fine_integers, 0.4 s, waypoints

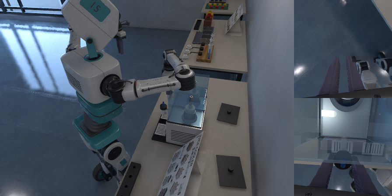R 447 -180 977, 0 0 -100, -90 -44 0, 40. L 420 300 1100, 0 0 -100, 0 -100 0, 16. Base. Camera -328 -938 1809, 47 61 -63, 76 -65 -6
44716,-17982,97703,26610,-16631,3,4043,42018,29954,109989,31371,-29,-46,1581,0,0,0

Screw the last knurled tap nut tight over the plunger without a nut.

44720,-17982,97714,19483,-24609,-20,5543,42007,29950,109981,31371,-30,-50,1581,5,-9,-2
